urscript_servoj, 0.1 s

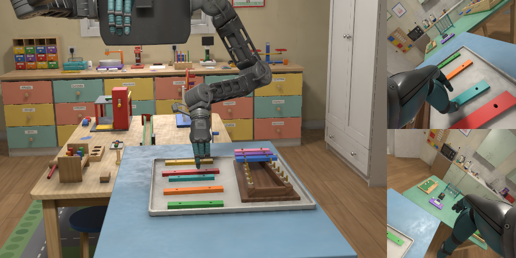R joints 90 20 -71 86 56 -91 60, 625 -28 498, 0 0 -100, 100 0 0, 96, tips 15 -12 123, 21 106 124, 4 106 125, -13 107 122. L joints -8 33 -36 118 -7 -65 50, 392 159 65, 0 0 -100, -100 0 0, 18, tips 15 -24 125, 15 -70 126, 6 -43 73, -10 -40 66. Torso joints 455. Camera 1924 67 555, -97 5 -24, 6 100 -2
servoj([1.5766, 0.3523, -1.2447, 1.4979, 0.9718, -1.5921, 1.0388]) # right
rq_move(0) # right
set_thumb([0.015, -0.012, 0.123]) # right
set_index([0.021, 0.106, 0.124]) # right
set_middle([0.004, 0.106, 0.125]) # right
set_ring([-0.013, 0.107, 0.122]) # right
servoj([-0.1387, 0.5787, -0.6340, 2.0583, -0.1234, -1.1282, 0.8761]) # left
rq_move(208) # left
set_thumb([0.015, -0.024, 0.125]) # left
set_index([0.015, -0.070, 0.126]) # left
set_middle([0.006, -0.043, 0.073]) # left
set_ring([-0.010, -0.040, 0.066]) # left
set_torso([0.455])

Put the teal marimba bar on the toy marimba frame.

servoj([1.5760, 0.3523, -1.2445, 1.4983, 0.9715, -1.5912, 1.0395]) # right
servoj([-0.1201, 0.5174, -0.6686, 1.9845, -0.1748, -1.1023, 0.8884]) # left
rq_move(207) # left
set_thumb([0.015, -0.023, 0.125]) # left
set_middle([0.006, -0.043, 0.074]) # left
set_ring([-0.010, -0.041, 0.066]) # left
